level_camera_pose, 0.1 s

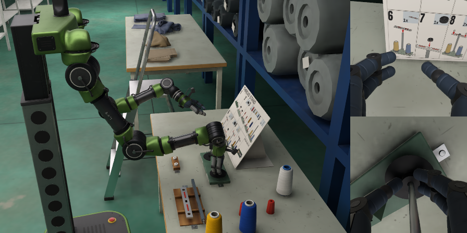R 181 1016 1520, -1 100 -3, -39 -3 -92, 17, tips 0 -17 145, 12 15 147, -12 19 147. L 132 913 1931, 82 58 5, 7 0 -100, 36, tips 0 27 146, 12 -26 146, -12 -26 147. Base. Camera 1802, -1 44 90, 100 2 0
R545754630499600497461497408017t500500500i500500500m500500500 L533728733582558505507500400036t500500500i500500500m500500500 B500500500

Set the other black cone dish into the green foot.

R547746627510599493460497408026t500494500i500507500m500505500
